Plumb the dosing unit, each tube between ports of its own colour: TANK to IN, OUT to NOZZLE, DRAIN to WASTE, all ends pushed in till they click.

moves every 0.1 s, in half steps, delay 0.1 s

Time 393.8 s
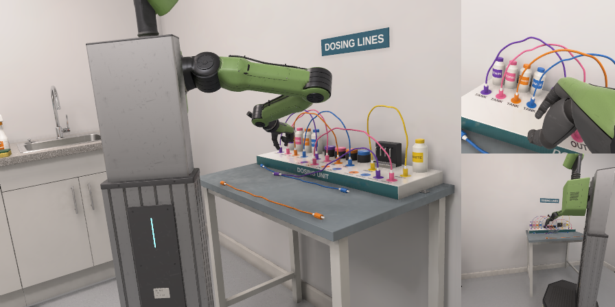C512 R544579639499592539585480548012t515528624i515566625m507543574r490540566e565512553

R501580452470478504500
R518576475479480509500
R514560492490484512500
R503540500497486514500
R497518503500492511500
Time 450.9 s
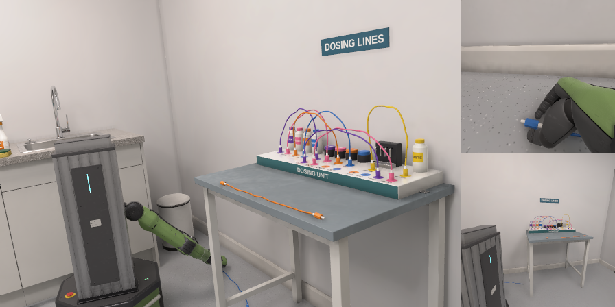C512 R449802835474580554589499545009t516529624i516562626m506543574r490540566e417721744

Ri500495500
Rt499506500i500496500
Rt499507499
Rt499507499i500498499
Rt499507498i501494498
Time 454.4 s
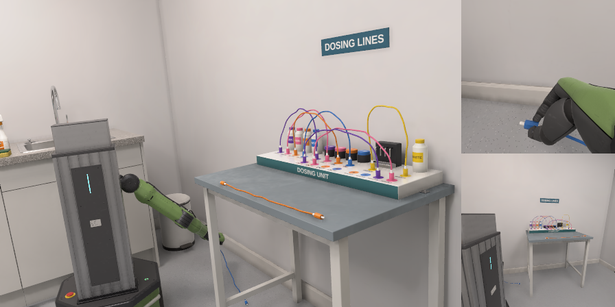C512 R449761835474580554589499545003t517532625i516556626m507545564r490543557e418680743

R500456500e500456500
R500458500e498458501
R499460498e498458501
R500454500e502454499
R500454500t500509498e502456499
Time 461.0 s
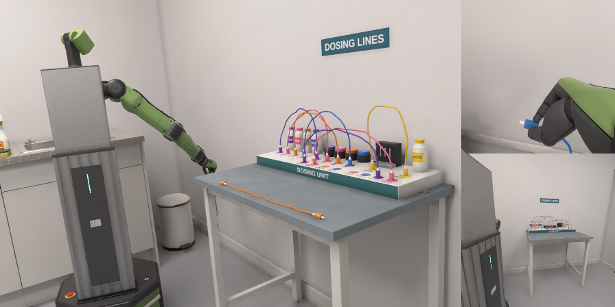C512 R449641835474580554589499545003t516532625i516556626m507545564r490543557e418561743

R500466500e492464506
R499478498e490476507
R497488499e495486503
hold
R501498502
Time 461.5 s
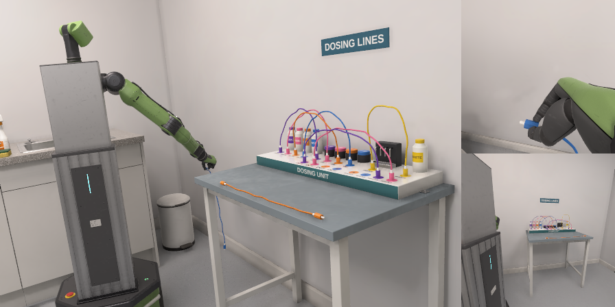C512 R449637835474580554589499545003t516532625i516556626m507545564r490543557e416555744

hold
hold
hold
hold
hold
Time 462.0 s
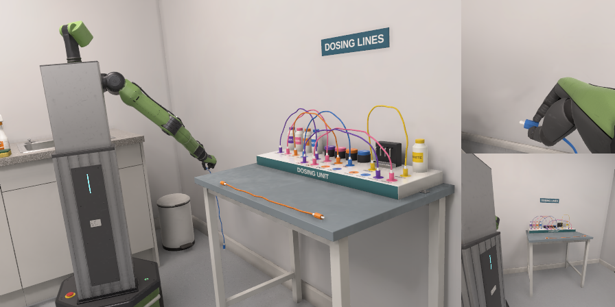C512 R449636835474580554589498545003t516532625i516556626m507545564r490543557e416555744

hold
hold
hold
hold
hold
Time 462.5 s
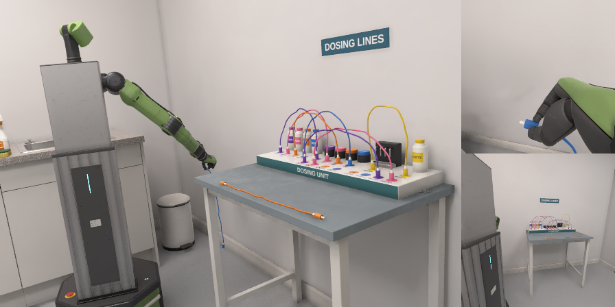C512 R449636835474580554589498545003t516532625i516556626m507545564r490543557e416555744

hold
hold
hold
hold
hold
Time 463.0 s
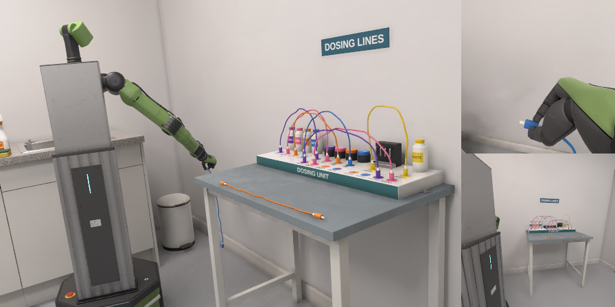C512 R449636835474580554589498545003t516532625i516556626m507545564r490543557e416555744

hold
hold
hold
hold
hold
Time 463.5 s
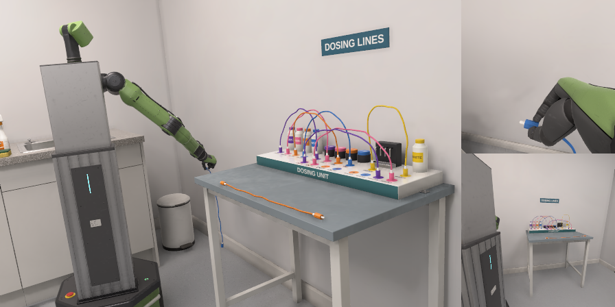C512 R449636835474580554589498545003t516532625i516556626m507545564r490543557e417555744

hold
hold
hold
hold
R496486511501502502500
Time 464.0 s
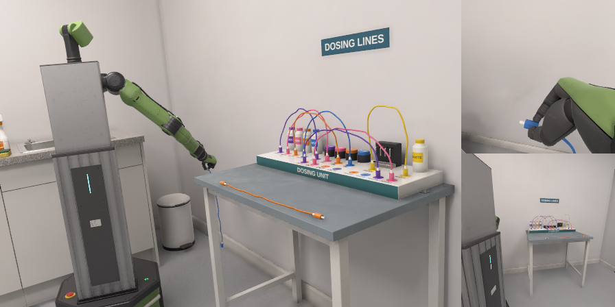C512 R449636835474580554589498545003t516532625i516556626m507545564r490543557e417555744

R490470522504504503500
R479444541507506506500
R469426552511508508500
R463412557513508509500
R461412554514508511500t502509498i502490497
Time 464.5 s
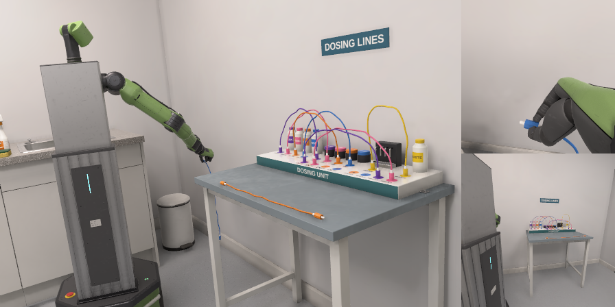C512 R444622846473575561592501540003t516532625i516556626m507545564r490543557e421549744

R458412551514510511500i502491497
R455412545513510509500i501491497
R453408542513510509500t501509498
R454406539513508509500
R455406536516508510500
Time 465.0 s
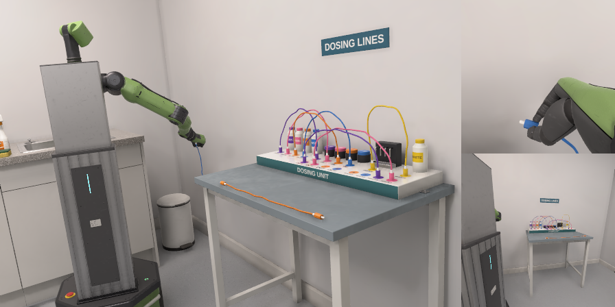C512 R433598858473565571595505532004t517532625i516556626m507545564r490543557e427541747

R457404536516510510500
R458404533517510508500
R459402530517510508500
R459400526517510508500
R460400523519510509500
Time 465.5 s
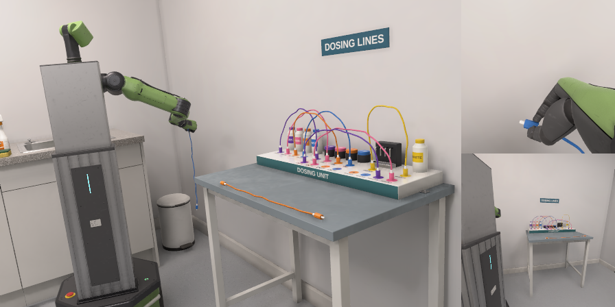C512 R422573866476552582597508524003t517532625i516556626m507545564r490543557e431533752

R461398520519508509500
R462398518519508509500
R462396513521508508500
R462396509521508508500
R463396506521508508500
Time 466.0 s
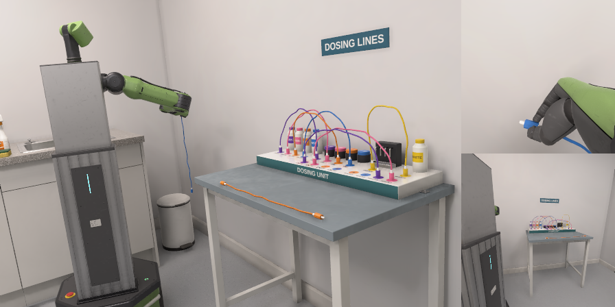C512 R412546870479534592598511518003t517532625i516556626m507545564r490543557e432527757

R466396503521508508500t500510497
R466394498522508510500t501512497i502489496m500500499
R469392495522508510500t501513496i502487495r500501499
R472392491522506510500t501515495i502485494
R473392489523506511500t501516495i503484494
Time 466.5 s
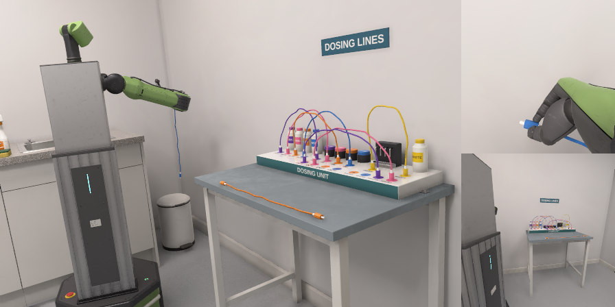C512 R404519870484515598598516514003t516532625i516556625m507545563r490543556e429527764

R475394485523504511500t501518494i503482493
R477394484523504511500
R481394483522504510500t502518494
R484392479523504511500
R485392476523502511500
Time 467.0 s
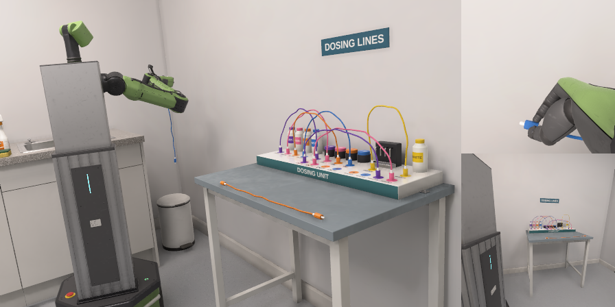C512 R398491865487494599596523514002t516533625i516555626m507545563r490544556e424529774

R488392475523502511500
R492394473523502511500
R493396470523500511500
R495404469520500510500
R495416469519500509500
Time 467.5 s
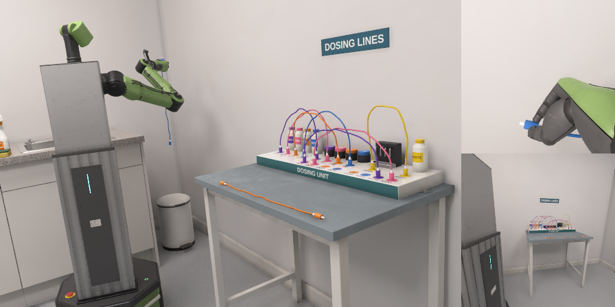C512 R396464858490474596594530518002t516532625i516555626m507545563r490544556e416526787

R497436475514500507500
R499456483511500504500
R500478491t502515495i503485494
R501492497503500501500t502510497i502490496
Rt501508498i501492497
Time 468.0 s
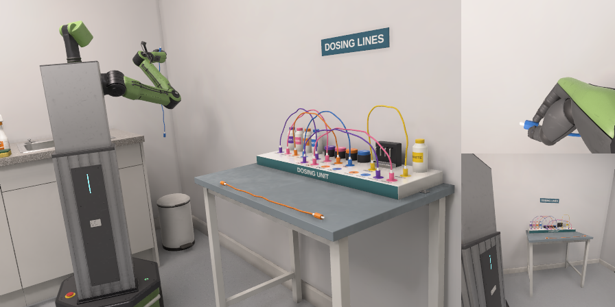C512 R395453855490467594593531521003t516532625i517555626m507545563r490544556e413523791

hold
hold
Rm500500501r500499501
hold
R498500501
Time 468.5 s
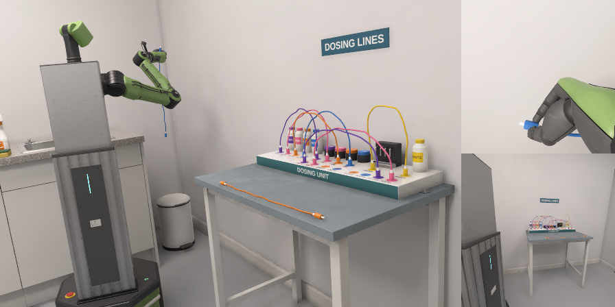C512 R396453855490467594593531521004t516532625i516556625m507545563r490543556e413523791

hold
hold
hold
hold
B496500501
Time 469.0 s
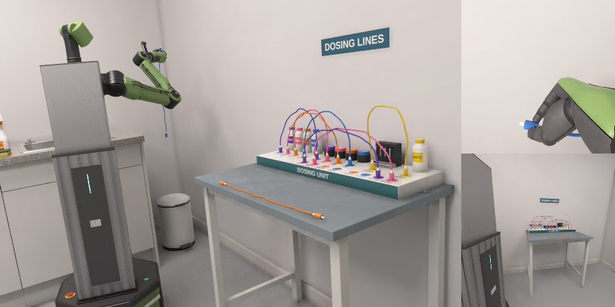C512 R395453855490467594593531521004t516532625i516556625m507545564r490543557e413523791

B491500501
B485500502
B479500502
B474500504
B469500504
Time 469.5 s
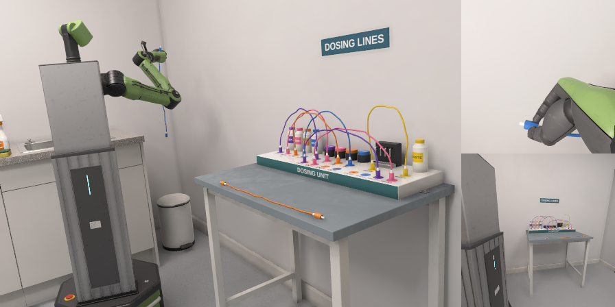C512 R397453847489467594592532522004t516532625i516556625m507545564r490543557e414523784

B464500505
B458500505
B454500507
B449500507
B445499508
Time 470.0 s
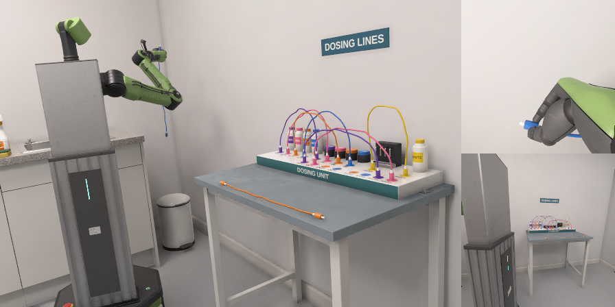C512 R400453828488467593592531524004t516532625i516556625m507545564r490543557e419523765

B441499508
B438499508
B435500506
B431500508
B428499509
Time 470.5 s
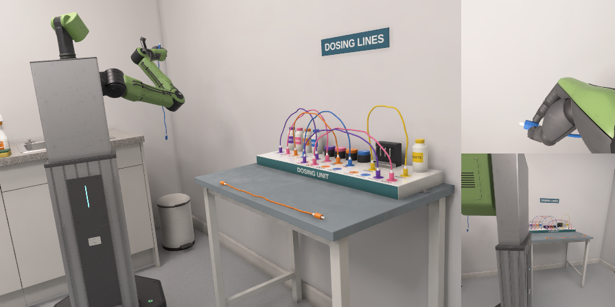C512 R405453799485467593591531526004t516532625i516556625m507545564r490543557e426523736

B426499511
B424499509
B422499508
B422499509
B421499509
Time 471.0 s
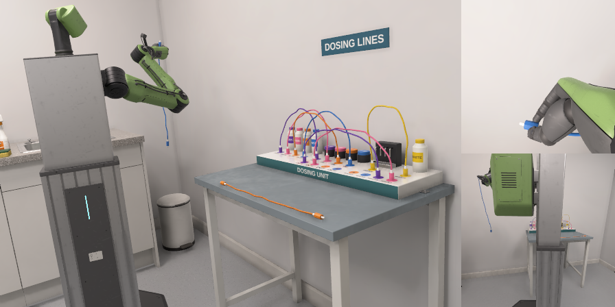C512 R412453764481467592590532529004t516532625i516556625m507545564r490543557e435523703

B421499509
B421499510
B422499509
B423499509
B424499509
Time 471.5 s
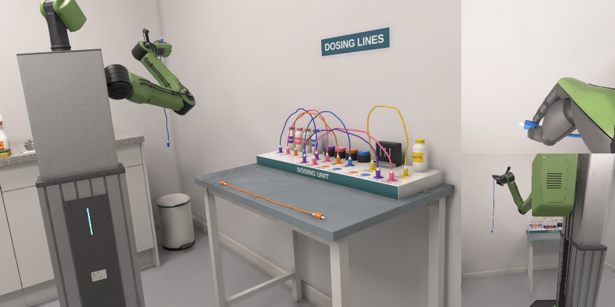C512 R421453729478467592589531533004t516532625i516556625m507545564r490543557e446523668

B425499509
B428500508
B431500508
B433500509
B436499510
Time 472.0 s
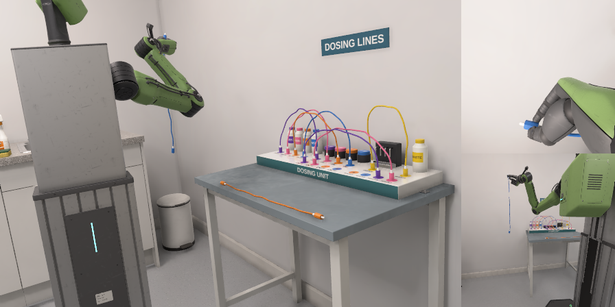C512 R431453696475467591588532535004t516532625i516556625m507545564r490543557e458523637

B440499508
B444500507
B448500505
B452500506
B457500507
